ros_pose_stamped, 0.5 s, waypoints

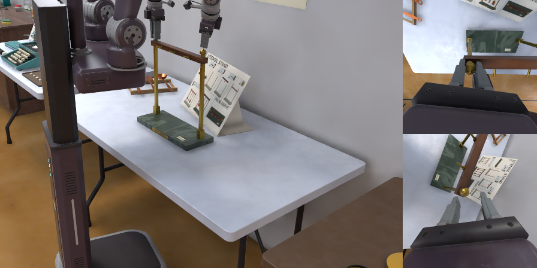R 414 -36 1216, 15 52 -84, 54 67 51, 48. L 329 302 1161, 0 0 -100, 9 -100 0, 24. Base. Camera -327 -1590 1622, 39 82 -42, 91 -42 3
right_pose: {position: {x: 0.4145, y: -0.0363, z: 1.2163}, orientation: {x: -0.292, y: -0.914, z: -0.282, w: 0.006}}
right_gripper: {position: 0.0483}
left_pose: {position: {x: 0.3288, y: 0.3019, z: 1.1611}, orientation: {x: 0.999, y: 0.047, z: 0.002, w: 0.001}}
left_gripper: {position: 0.0242}
base: {forward: 0.0000, left: 0.0000, turn_left: 0.000}

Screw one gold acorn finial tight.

right_pose: {position: {x: 0.4168, y: -0.0437, z: 1.2224}, orientation: {x: 0.089, y: -0.970, z: -0.224, w: -0.029}}
left_pose: {position: {x: 0.3285, y: 0.3019, z: 1.1600}, orientation: {x: 0.999, y: 0.047, z: 0.002, w: 0.001}}
left_gripper: {position: 0.0000}
